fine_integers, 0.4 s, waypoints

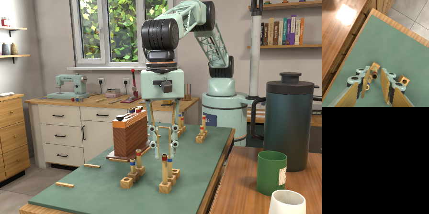R 904 608 153, 0 0 -100, 84 -54 -1, 30. Base. Camera 1356 1271 453, -55 -81 -20, -83 56 -3
90388,60770,15272,-27476,-15119,22,2954,0,0,0

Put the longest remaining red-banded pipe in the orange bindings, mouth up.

90382,60773,14748,-27473,-15116,-31,2958,-7,18,-2
